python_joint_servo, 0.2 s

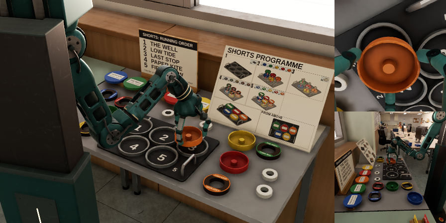R joints 39 11 114 -21 -90 -153, 360 -276 70, 0 1 -100, -29 96 1, 92, tips 0 -58 152, 46 26 153, -45 26 153. Torso joints 658. Base. Camera -874 -559 954, 81 24 -53, 26 -96 -2
arm.servo_j([0.683, 0.188, 1.982, -0.359, -1.569, -2.662])
arm.gripper.move(0.092)
arm.move_thumb(0.000, -0.058, 0.152)
arm.move_index(0.046, 0.026, 0.153)
arm.move_middle(-0.045, 0.026, 0.153)
torso.move(0.658)
base.move(0.000, 0.000, 0.000)

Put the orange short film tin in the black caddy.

arm.servo_j([0.719, 0.196, 1.966, -0.348, -1.542, -2.681])
arm.gripper.move(0.077)
arm.move_thumb(0.000, -0.046, 0.153)
arm.move_index(0.030, 0.017, 0.151)
arm.move_middle(-0.028, 0.017, 0.150)
